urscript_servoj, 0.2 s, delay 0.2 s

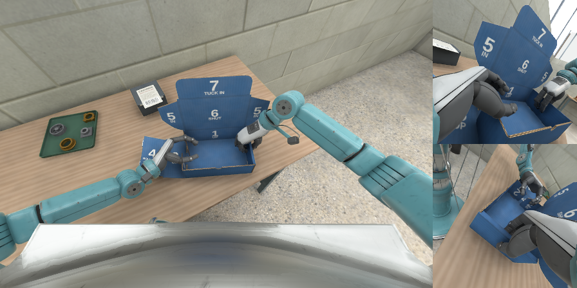R joints 41 30 -51 93 68 -77 -52, 417 -117 43, 1 -13 -99, -8 99 -13, 4, tips 16 37 123, 21 56 124, 4 57 123. L joints 17 46 -63 99 58 19 51, 396 76 72, 13 -95 -28, -98 -9 -15, 34, tips 18 -24 124, 21 -72 125, 6 -73 125. Torso joints 356. Base. Head 0 60. Camera 117 0 595, 50 0 -87, 0 -100 0
servoj([0.7110, 0.5257, -0.8830, 1.6233, 1.1920, -1.3410, -0.9116]) # right
rq_move(243) # right
set_thumb([0.016, 0.037, 0.123]) # right
set_index([0.021, 0.056, 0.124]) # right
set_middle([0.004, 0.057, 0.123]) # right
servoj([0.3019, 0.8069, -1.1071, 1.7281, 1.0093, 0.3336, 0.8945]) # left
rq_move(165) # left
set_thumb([0.018, -0.024, 0.124]) # left
set_index([0.021, -0.072, 0.125]) # left
set_middle([0.006, -0.073, 0.125]) # left
set_torso([0.356])
set_base([0.000, 0.000, 0.0000])
set_head([0.0009, 1.0478])

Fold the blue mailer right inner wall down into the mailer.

servoj([0.7093, 0.5353, -0.8713, 1.6337, 1.2101, -1.3408, -0.9178]) # right
rq_move(228) # right
set_thumb([0.015, 0.034, 0.123]) # right
set_index([0.022, 0.059, 0.124]) # right
set_middle([0.005, 0.061, 0.124]) # right
servoj([0.3145, 0.8017, -1.1359, 1.7003, 0.9979, 0.3549, 0.9273]) # left
rq_move(162) # left
set_thumb([0.015, -0.022, 0.124]) # left
set_middle([0.004, -0.072, 0.125]) # left
set_base([0.000, 0.000, 0.0002])
set_head([-0.0016, 1.0479])
